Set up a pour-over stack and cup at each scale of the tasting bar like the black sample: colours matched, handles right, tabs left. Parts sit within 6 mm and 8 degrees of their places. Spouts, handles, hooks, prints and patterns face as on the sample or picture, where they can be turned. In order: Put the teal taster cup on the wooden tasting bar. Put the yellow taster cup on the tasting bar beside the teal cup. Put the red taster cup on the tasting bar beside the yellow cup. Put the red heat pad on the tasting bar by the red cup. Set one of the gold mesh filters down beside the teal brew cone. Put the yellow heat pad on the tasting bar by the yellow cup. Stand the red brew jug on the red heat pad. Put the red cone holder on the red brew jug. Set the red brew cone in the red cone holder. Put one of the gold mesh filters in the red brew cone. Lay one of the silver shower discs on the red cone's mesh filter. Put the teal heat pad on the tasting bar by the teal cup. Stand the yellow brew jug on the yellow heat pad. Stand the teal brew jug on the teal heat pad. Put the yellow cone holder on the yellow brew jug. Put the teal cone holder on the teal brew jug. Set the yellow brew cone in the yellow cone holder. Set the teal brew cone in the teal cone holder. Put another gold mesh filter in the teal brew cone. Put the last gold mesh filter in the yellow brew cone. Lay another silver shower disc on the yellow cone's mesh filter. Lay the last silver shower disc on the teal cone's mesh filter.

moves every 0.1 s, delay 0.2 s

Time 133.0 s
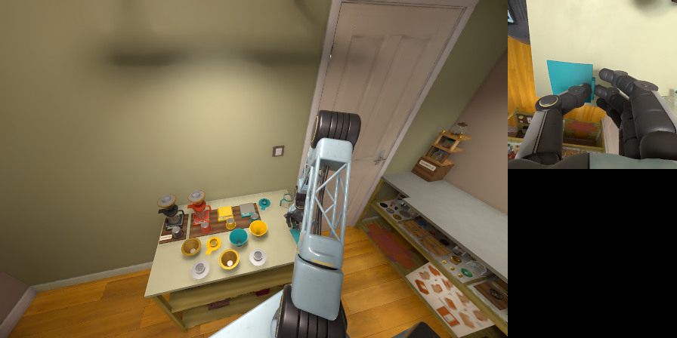C535 R561725416500600500455500589000t500488674i530520678m500511675r470520679e557551367

R454488526500481500500
R453490525500481500500
R453490526500481500500
R453491525500481501500
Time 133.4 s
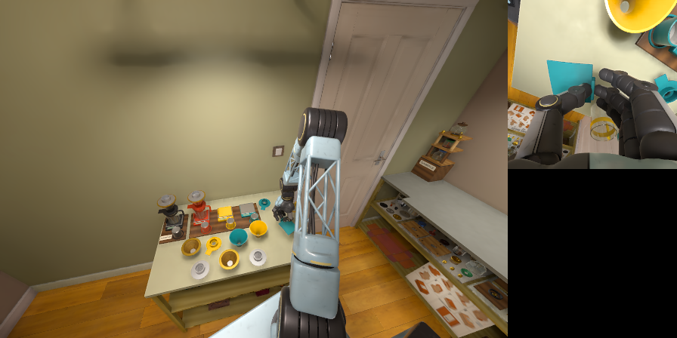C535 R542720426500600500433501574000t500488674i530520678m500511675r470520679e547550368

R453491525500481501500
R453492525500481500500
R453492526501481500500
R453492525501481500500
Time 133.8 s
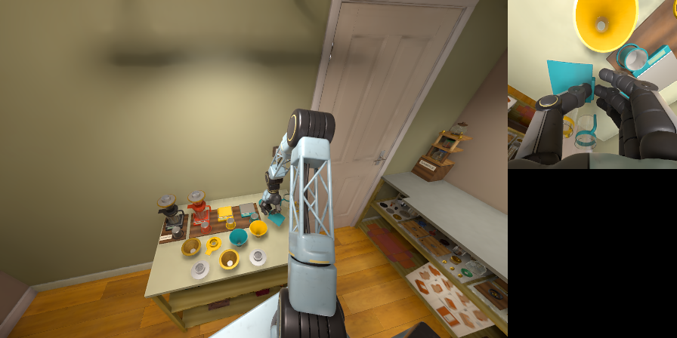C535 R525717435500600499417500556000t500488674i530520678m500511675r470520679e542552370

R453490525500481501500
R453491525500481500500
R453492526501482500500
R453494525501482500500
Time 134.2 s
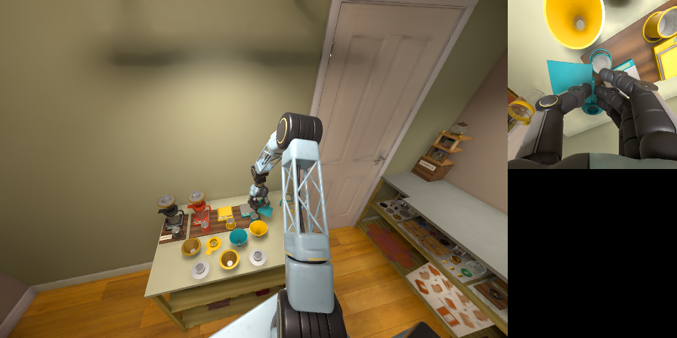C535 R504713447500600499404501529000t500488674i530520678m500511675r470520679e534557375

R454497525500481501500
R456510524500481501500
R462524521501481500500
R471537515501482500500
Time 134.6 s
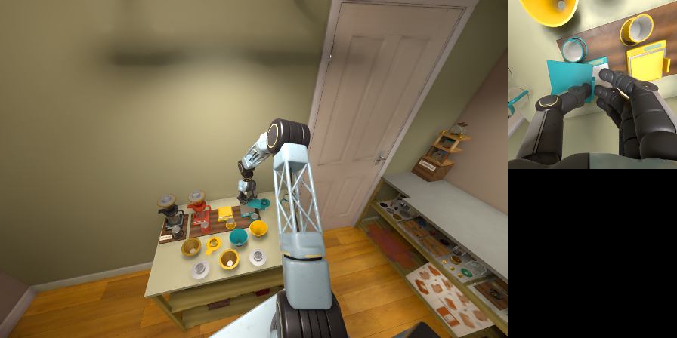C535 R485712457500600499400500503000t500488674i530520678m500511675r470520679e527566381

R483541509501483500500
R493538504501489500500
R498529502501495500500
R500515500
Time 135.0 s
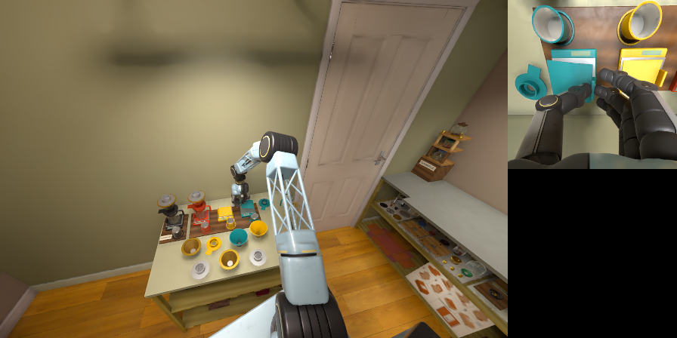C535 R477728461501600499402501480000t500488674i530520678m500511675r470520679e522580389

hold
R501499500500500501500
hold
hold
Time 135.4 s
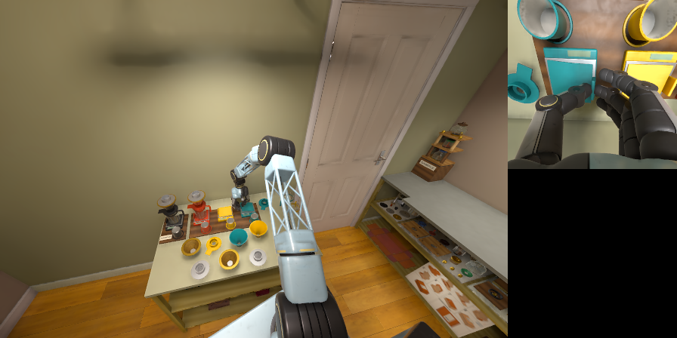C535 R477731461500600500402500479000t500488674i530520678m500511675r470520679e522583390

R500500500
R500500500
R500501501500499500500
R500503501
R500505500
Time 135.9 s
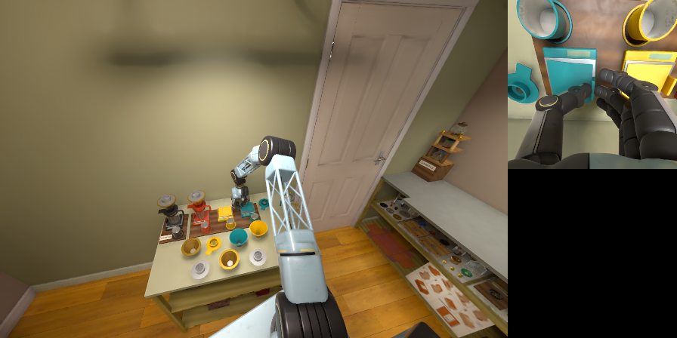C535 R477732462500600500402500479000t500488674i530520678m500511675r470520679e522583390

R500506499
R500506500
R500506500
R500506500
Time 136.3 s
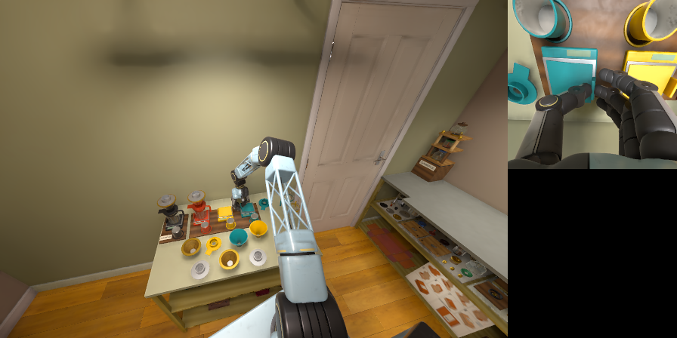C535 R477734462500600500402500478000t500488674i530520678m500511675r470520679e522585391

R500506499
R500506500
R500506500
R500506500
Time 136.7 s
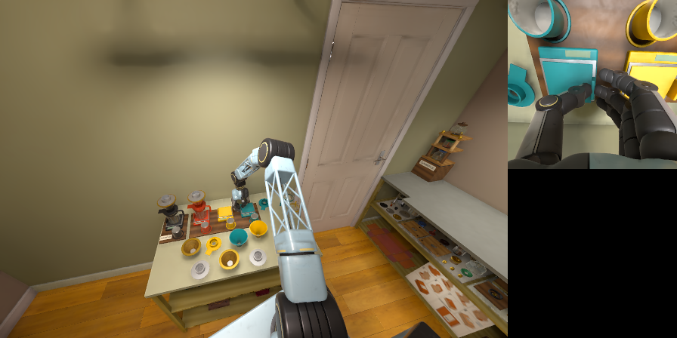C535 R477736462500600500402500478000t500488674i530520678m500512675r470520679e521586392

R500506500
R500499500
hold
hold
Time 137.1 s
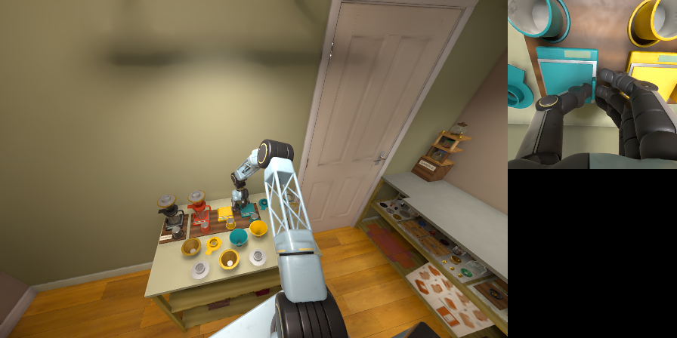C535 R477737462500600500402500478000t500489674i530520678m500512675r470520679e521587392

hold
hold
hold
Rt500485500m500508499
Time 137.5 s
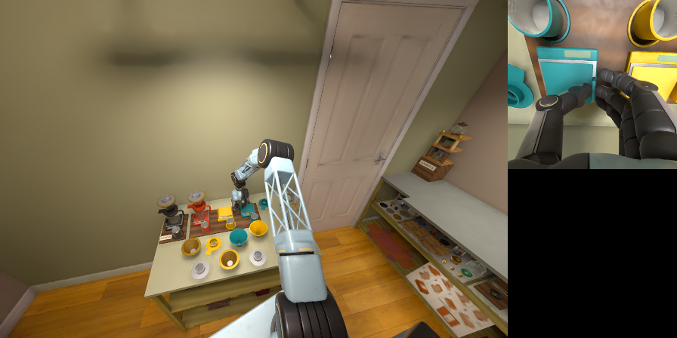C535 R477737462500600500402500478000t500489674i530520678m500512675r470520679e521587392

Rt500487498
Rt500489496m500508498
Rt500489500m500509501
Rt500494503m500504503
Rt500497504m500499503
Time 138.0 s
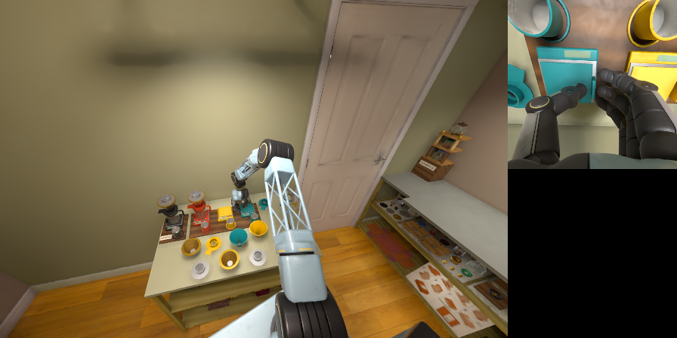C535 R477737462500600500402500478021t500476671i530520678m500521673r470520679e521587392

Rt500500503m500497503
Rm500498502
hold
hold
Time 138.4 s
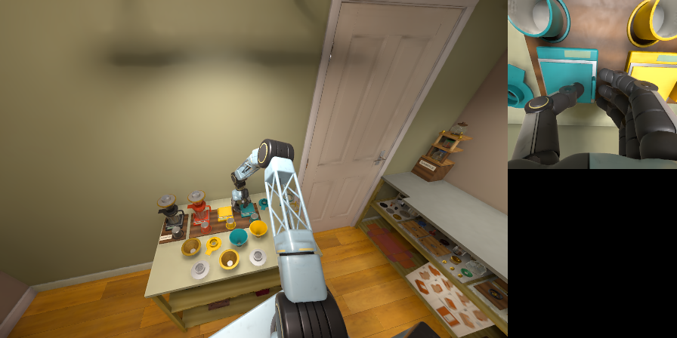C535 R477737462500600500402500478024t500473675i530520678m500521678r470520679e521587392

hold
R502487499t500498501i500507500m500505500r500507500
R506475499t500495501i500510500m500509500r500510500
R523469498500501500500t500491500i500512500m500512500r500512499
R541475497500503499500t500489500i500512500m500512500r500512500
R553482497500504500500t500488500i500512500m500512500r500512500
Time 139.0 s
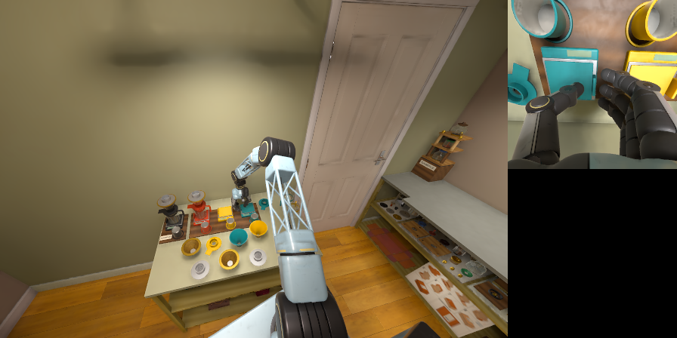C535 R478731462500600500402500478032t500471676i530527678m500527678r470527678e524581390

R555485496500505500500t500488500i500512500m500511500r500512500
R556489495500505500500t500488500i500512500m500511500r500512500
R556490495499506500500t500488500i500512500m500512500r500512500
R557491495499506500500t500488500i500511500m500512500r500511500
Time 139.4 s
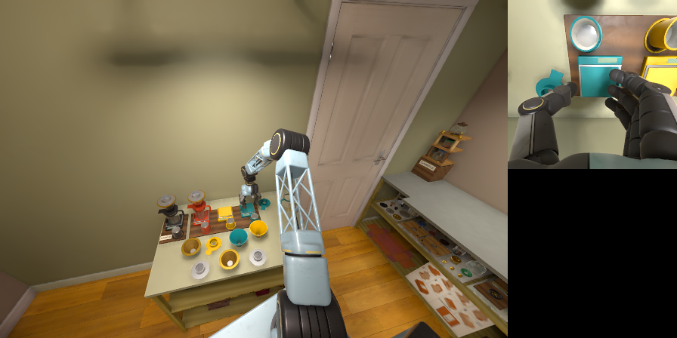C535 R499723460500600500401500484059t500458676i530541678m500541678r470541678e537572385

R557491496500506500500t500491500i500508500r500508500
R556492495500505500500
R556492496500505500500
R556494495499505500500
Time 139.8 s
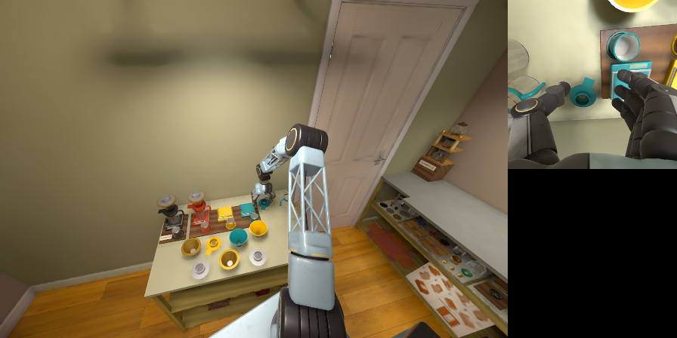C535 R522720458500600501400500492084t500446676i530553678m500553678r470553678e550567381

R556494495500506500500
R556493495500506500500
R556493496500506499500
R555496496500505499500
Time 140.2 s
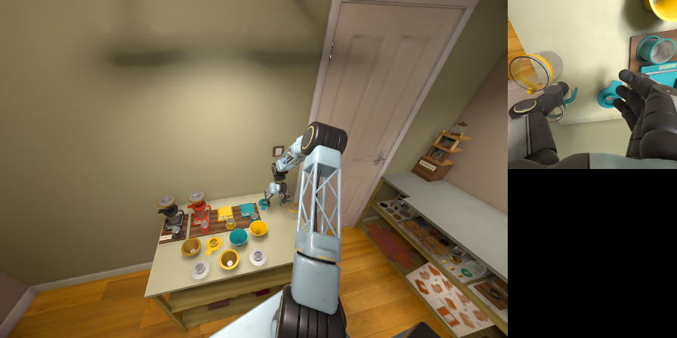C535 R545717456500600500400500500086t500444676i530554678m500554678r470554678e563565376

R551499496500505500500
R541502496500504500500
R529504498500503500500
R513504499
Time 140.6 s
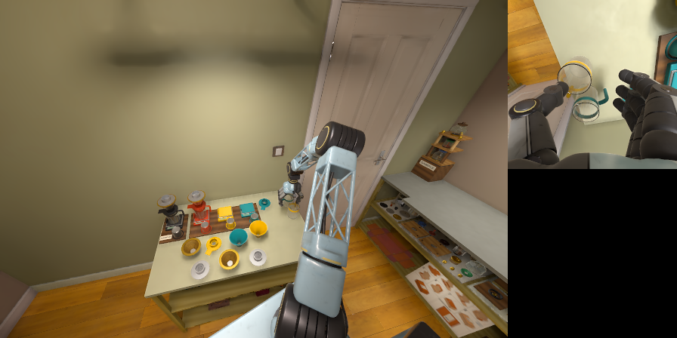C535 R566716455500600500400500507086t500444676i530554678m500554678r470554678e573565372

hold
hold
hold
R500500500
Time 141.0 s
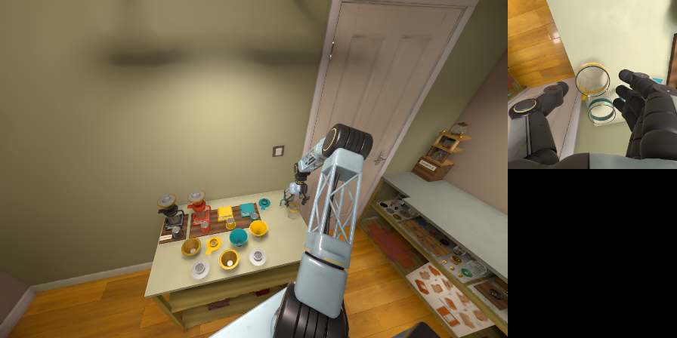C535 R571717454500600500400500509086t500444676i530554678m500554678r470554678e575566372

R501506501
R502517502
R502526502
R501528501
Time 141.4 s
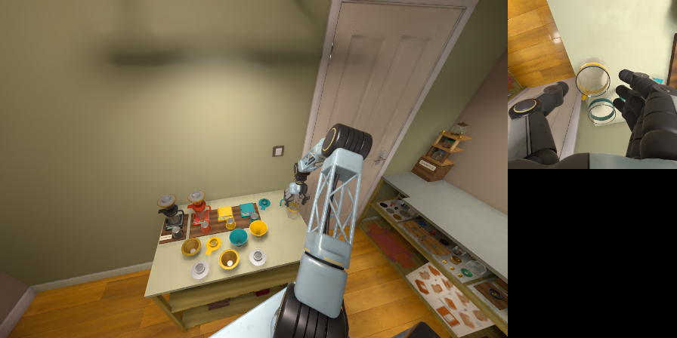C535 R572718455500600500400500509086t500444676i530554678m500554678r470554678e575568374

R500520500
hold
hold
hold
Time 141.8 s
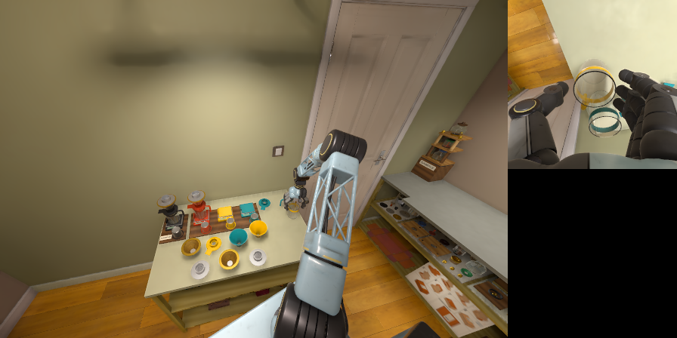C535 R572728455500600500400500509086t500444676i530554678m500554678r470554678e575573377

hold
Rt500501500i500498500m500498500r500499500
Rt500505500i500495500m500495500r500495500
Rt500508500i500492500m500492500r500492500
Rt500511500i500490500m500489500r500489500
